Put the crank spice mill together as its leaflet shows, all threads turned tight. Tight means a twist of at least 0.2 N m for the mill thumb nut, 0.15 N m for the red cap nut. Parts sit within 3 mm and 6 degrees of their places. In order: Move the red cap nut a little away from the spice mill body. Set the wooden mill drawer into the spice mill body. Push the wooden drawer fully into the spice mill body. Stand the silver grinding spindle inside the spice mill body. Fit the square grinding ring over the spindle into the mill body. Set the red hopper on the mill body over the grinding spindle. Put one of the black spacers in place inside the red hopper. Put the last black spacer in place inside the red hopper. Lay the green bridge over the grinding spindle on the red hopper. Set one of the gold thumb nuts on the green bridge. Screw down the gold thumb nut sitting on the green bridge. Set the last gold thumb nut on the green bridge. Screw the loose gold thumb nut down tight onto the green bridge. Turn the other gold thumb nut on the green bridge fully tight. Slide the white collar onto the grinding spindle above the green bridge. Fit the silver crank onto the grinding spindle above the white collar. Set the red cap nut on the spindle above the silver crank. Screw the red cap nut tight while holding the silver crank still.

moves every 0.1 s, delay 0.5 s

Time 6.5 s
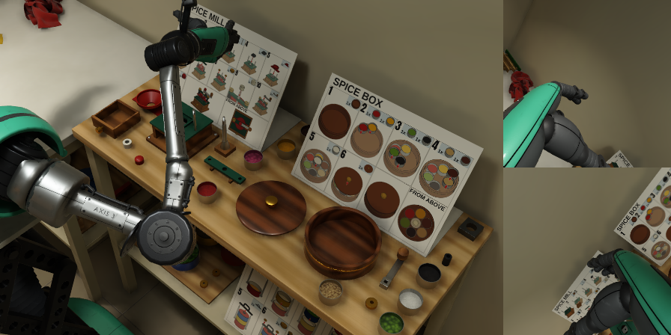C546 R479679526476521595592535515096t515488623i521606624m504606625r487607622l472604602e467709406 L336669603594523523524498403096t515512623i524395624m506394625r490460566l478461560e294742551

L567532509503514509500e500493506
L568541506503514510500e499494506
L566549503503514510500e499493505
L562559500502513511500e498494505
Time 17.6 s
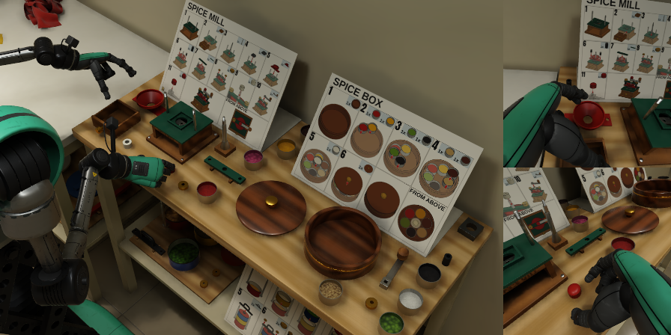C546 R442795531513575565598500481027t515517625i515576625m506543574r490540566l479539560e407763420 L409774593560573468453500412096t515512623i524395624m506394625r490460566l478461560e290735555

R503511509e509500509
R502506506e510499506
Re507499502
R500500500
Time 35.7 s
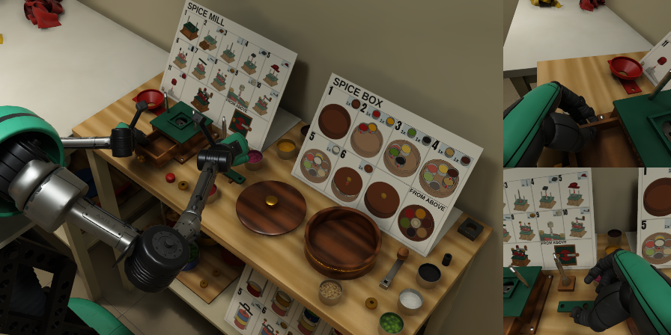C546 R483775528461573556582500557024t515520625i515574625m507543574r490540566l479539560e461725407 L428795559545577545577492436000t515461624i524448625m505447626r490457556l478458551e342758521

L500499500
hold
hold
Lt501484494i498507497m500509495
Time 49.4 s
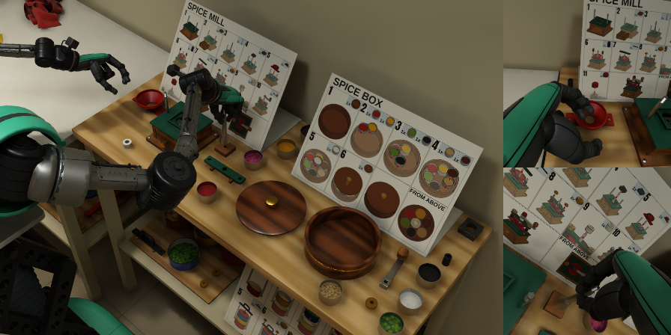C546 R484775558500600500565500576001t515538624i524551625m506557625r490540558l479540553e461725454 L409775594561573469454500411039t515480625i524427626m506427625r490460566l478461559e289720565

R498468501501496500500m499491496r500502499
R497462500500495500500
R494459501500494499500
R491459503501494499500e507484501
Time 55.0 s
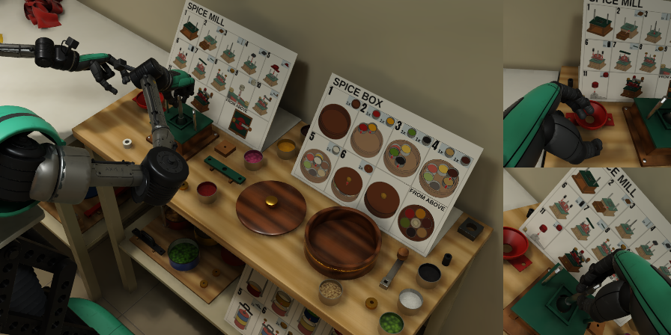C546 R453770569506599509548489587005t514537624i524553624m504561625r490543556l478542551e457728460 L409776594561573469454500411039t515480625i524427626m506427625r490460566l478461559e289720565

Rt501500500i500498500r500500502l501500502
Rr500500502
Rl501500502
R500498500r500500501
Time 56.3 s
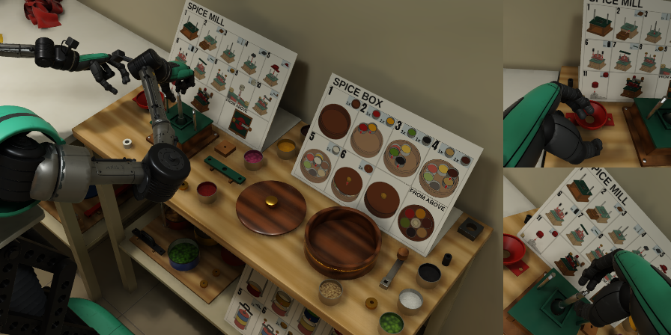C546 R453761569506599509548489587022t515529624i524565626m506565625r490540566l479539560e458725461 L409776594561573469454500411039t515480625i524427626m506427625r490460566l478461559e289720565

Rt500499500i500502500m500499500
Rt500490501i499512502m499493496
Rt499476502i497526502m499479476
Rt500466499i494532499m500478459
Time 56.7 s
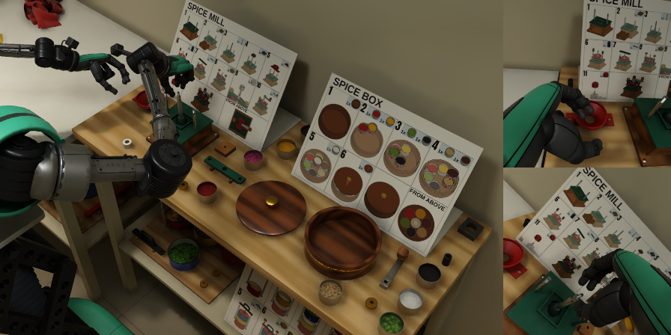C546 R453759569506599509548489587022t515529624i524565626m506565625r490540566l479539560e459723461 L409776594561573469454500411039t515480625i524427626m506427625r490460566l478461559e289720565

Rt500470497i495527496m501488462
Ri494515496m501500476
Rm500501489
hold
Rm500500498
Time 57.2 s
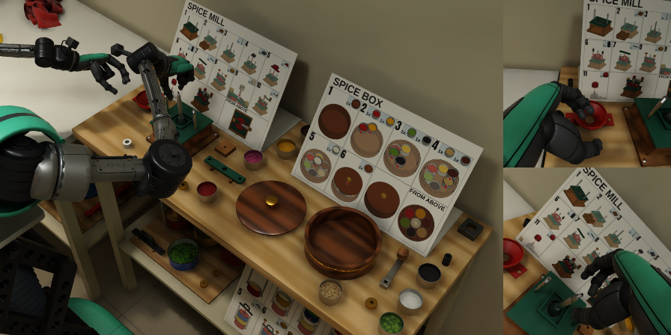C546 R453759569506599509548489587046t514506626i521591628m505544600r490540566l479539560e459723461 L409776594561573469454500411039t515480625i524427626m506427625r490460566l478461559e289720565

hold
hold
hold
hold
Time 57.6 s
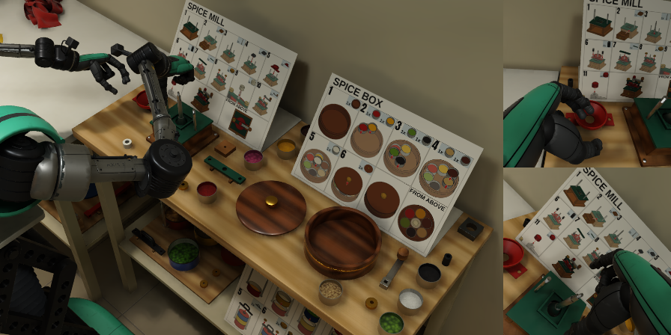C546 R453759569506599509548489587071t515488623i515605624m506543575r490540566l479539560e459723461 L409776594561573469454500411039t515480625i524427626m506427625r490460566l478461559e289720565

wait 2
R506502493502502503500 L501483504
R514505485505504507500 L501466508
R522510476508507511500 L502455511
R526512471509509514500 L503455509
R528513469510509515500 L503455510
R528513469510509515500 L502458510
R527513469510509515500 L501474507
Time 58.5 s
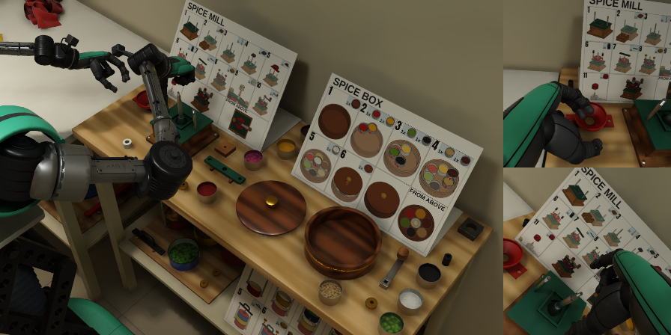C546 R455760567502599511551489585071t515488623i515605624m506544575r490540566l479539560e460725457 L409770596561573469454500411039t515480625i524427626m506427625r490460566l478461559e288718566

R527513469510510515500e503500456 L500489503
R527513470511510515500e501497458 Le500496501
R527514469511509515500
R527514469510509515500
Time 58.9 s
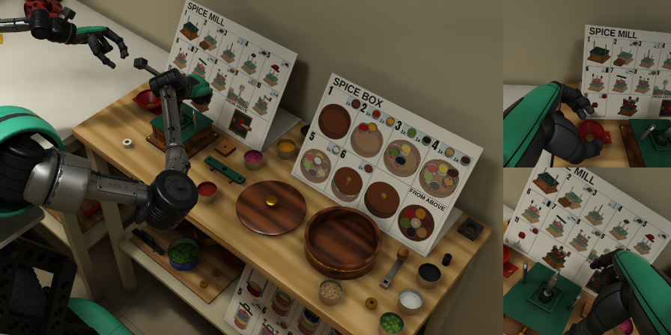C546 R464764557488596523561489578071t515488623i515605624m506544575r490540566l479539560e462728444 L410754599560573469454500411039t515480625i524427626m506427625r490460566l478461559e288713567

R526515470510509514500
R523513474509508512500
R518510480507506510500
R510505489504504506500
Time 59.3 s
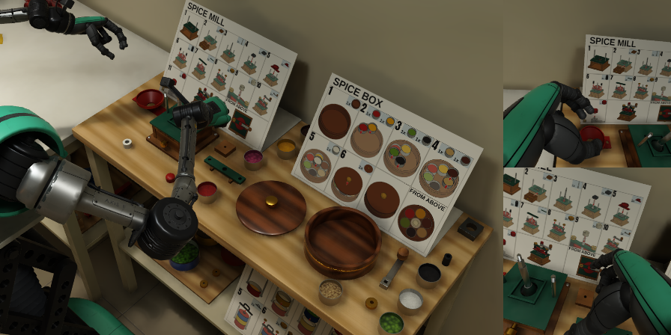C546 R475770544471586542574493567071t515488623i515605624m506544575r490540566l479539560e463728423 L410749600560573469454500411039t515480625i524427626m506427625r490460566l478461559e288710568

R504502496 L500500500
hold
hold
hold
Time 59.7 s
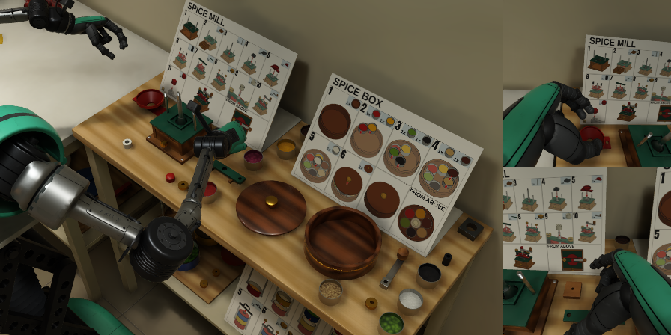C546 R484774534462575555582499558071t515488623i515605624m506544575r490540566l479539560e462726412 L410750600560573468454500411039t515480625i524427626m506427625r490460566l478461559e288710568

hold
hold
B500498500
B500495501
B499490503
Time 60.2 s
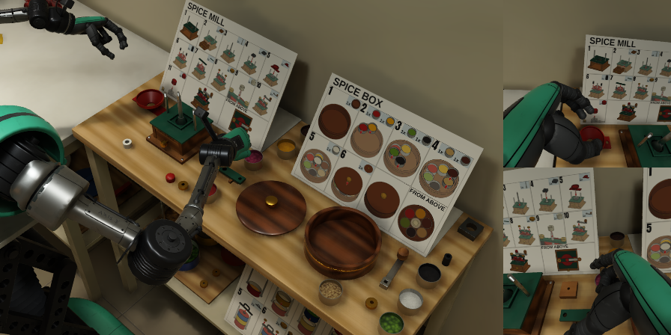C546 R485775533462573556583500556071t515488623i515605624m506544575r490540566l479539560e462726411 L410750600560573468454500411039t515480625i524427626m506427625r490460566l478461559e288710568

B498485504
R501500498 B498479505
B497474506
B497470508
B496466509
B497461510
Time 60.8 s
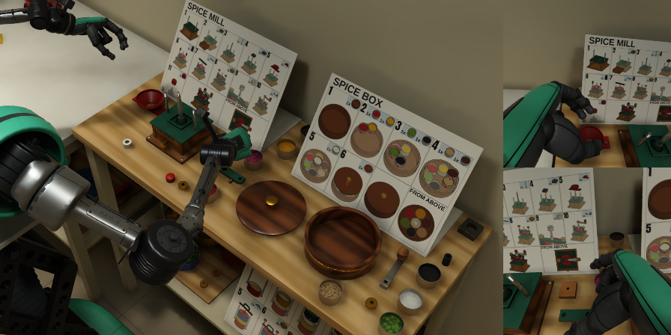C546 R485775533462573556582500557071t515488623i515605624m506544575r490540566l479539560e463726410 L410750599561573469454500411039t515480625i524427626m506427625r490460566l478461559e289710567

B496457511
B496453512
B495450513
B495446514
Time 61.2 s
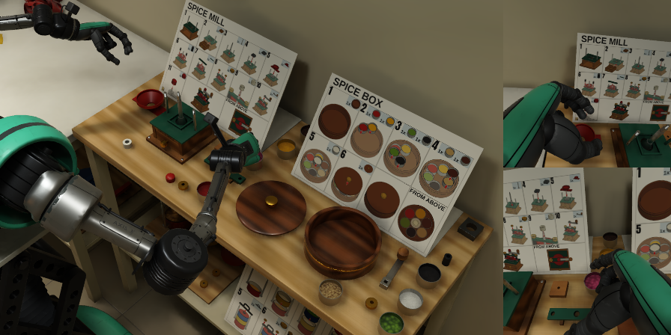C546 R492775527460573556581500558071t515488623i515605624m506544575r490540566l479539560e473726403 L416750592561573470456500410039t515480625i524427626m506427625r490460566l478461559e296710555

B495444515
B495442515
B494441515
B494439515
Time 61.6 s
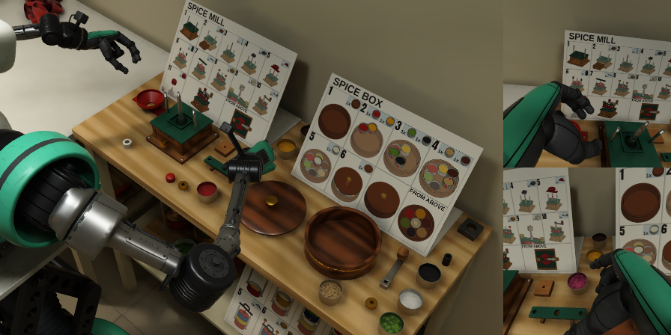C546 R502775518459573554579500561071t515488623i515605624m506544575r490540566l479539560e488726393 L424750581562573472459500409039t515480625i524427626m506427625r490460566l478461559e305710540

B494438516
B495438516
B494438516
B494438516
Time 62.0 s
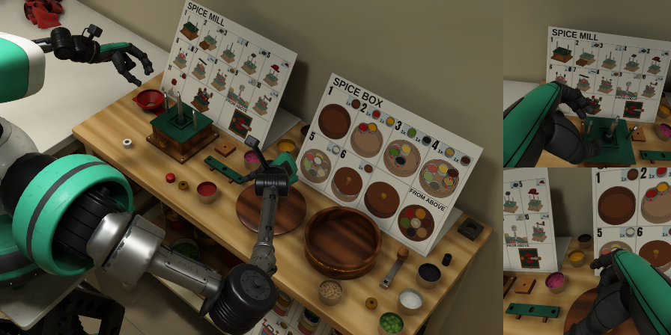C546 R513775509457573553577500564071t515488623i515605624m506544575r490540566l479539560e502726385 L433750569563573474462500407039t515480625i524427626m506427625r490460566l478461559e315710526

B494438516
B495440515
B495442515
B495444514
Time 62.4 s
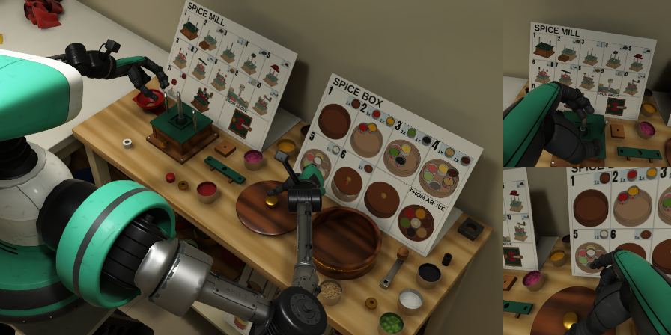C546 R528775498454573551574500567071t515488623i515605624m506544575r490540566l479539560e522726374 L445750554564573477466500406039t515480625i524427626m506427625r490460566l478461559e329710506

B495446514
B495449513
B495453512
B496457511
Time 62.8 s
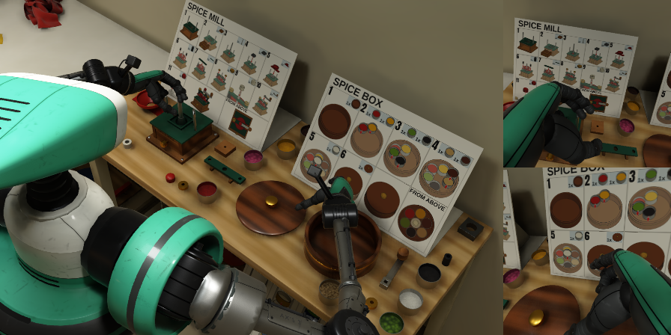C546 R544775487452573549571500570071t515488623i515605624m506544575r490540566l479539560e543726363 L458750540565573480470500405039t515480625i524427626m506427625r490460566l478461559e344710487

B496461510
B497464509
B497469508
B498474507
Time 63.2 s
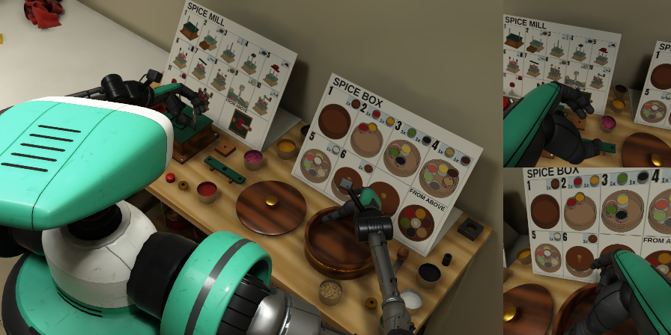C546 R558775479450573547569500573071t515488623i515605624m506544575r490540566l479539560e561726355 L471750528566573482474500403039t515480625i524427626m506427625r490460566l478461559e358710471

B497479506
B498483504
B499489503
B500494501
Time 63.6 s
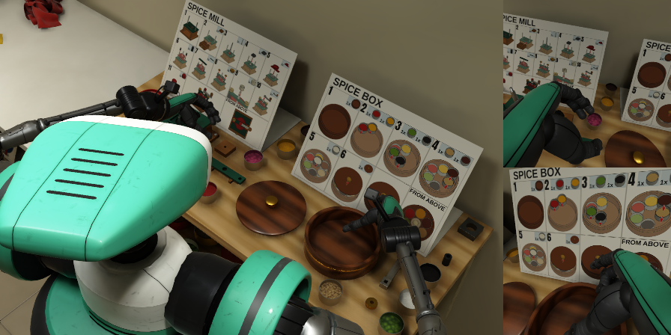C546 R568775473449573546567500575071t515488623i515605624m506544575r490540566l479539560e575726349 L480750519566573484477500403039t515480625i524427626m506427625r490460566l478461559e369710459

hold
hold
hold
hold
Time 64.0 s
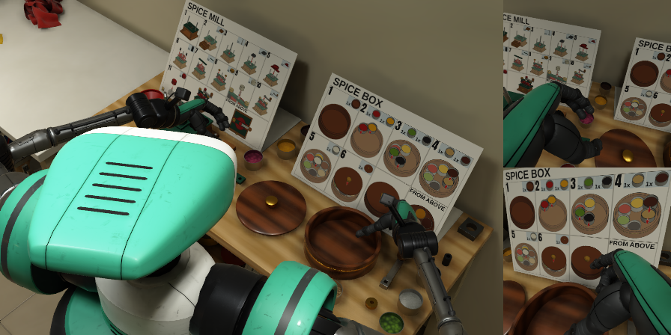C546 R575775469448573545565500576071t515488623i515605624m506544575r490540566l479539560e584726345 L486750514566573485478500402039t515480625i524427626m506427625r490460566l478461559e376710452

hold
hold
hold
hold
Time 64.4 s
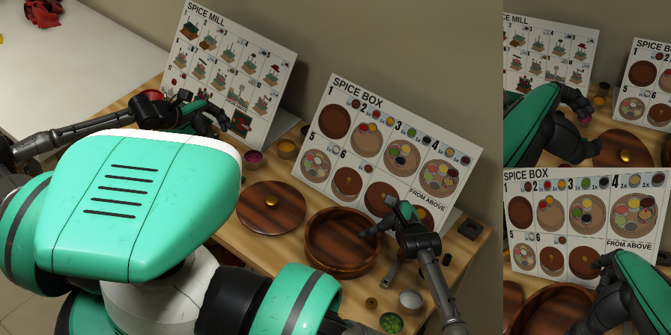C546 R576775469448573544565500576071t515488623i515605624m506544575r490540566l479539560e585726345 L486750514566573485479500402039t515480625i524427626m506427625r490460566l478461559e377710452

hold
hold
hold
R500499500 L500499500
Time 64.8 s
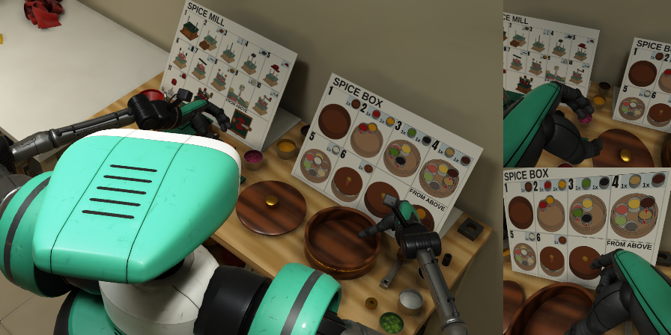C546 R576775469448573545565500576071t515488623i515605624m506544575r490540566l479539560e585726345 L486750514566573485479500402039t515480625i524427626m506427625r490460566l478461559e377710452

Re501503499 L500499500e499503500
Re502505499 Le499505501
Re503507498 Le499508501
R500498500e504508498 L500498500e499509501
Re504509498 Le499511501
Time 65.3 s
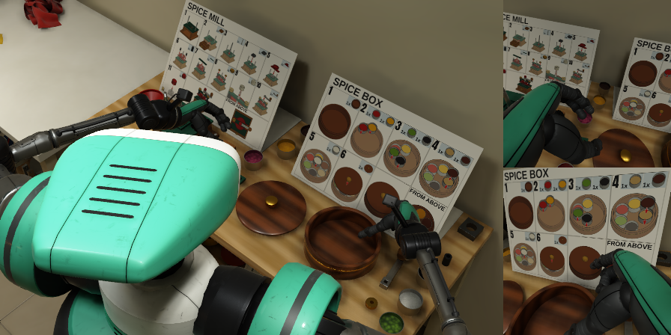C546 R575775469448573545565500576071t515488623i515605624m506544575r490540566l479539560e585726345 L486750514567573485479500402039t515480625i524427626m506427625r490460566l478461559e377710452

Re504511498 Le499513502
R501498500e505512498 L500498500e499513502
R500498500e505513498 Le499515502
Re505513499 Le499516503
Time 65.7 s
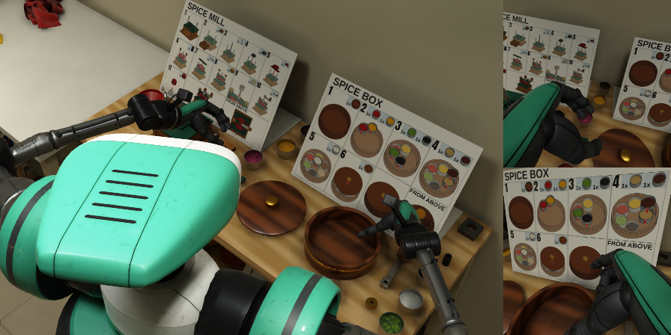C546 R575775469448573545565500576071t515488623i515605624m506544575r490540566l479539560e586729345 L486750514567573485479500402039t515480625i524427626m506427625r490460566l478461559e376713452

Re505513499 L500498500e499516503
Re505514499 Le499516503
Re505514499 Le500516503
Re505513500 Le500516504
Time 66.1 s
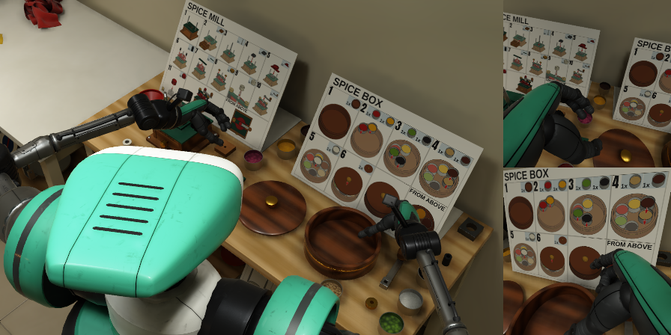C546 R575775469448573545565500576071t515488623i515605624m506544575r490540566l479539560e587732344 L486750514566573485479500402039t515480625i524427626m506427625r490460566l478461559e376717452

Re505513500 Le500517504
R500499500e505514500 Le501517504
Re505514501 Le501517504
Re505514501 Le501517505
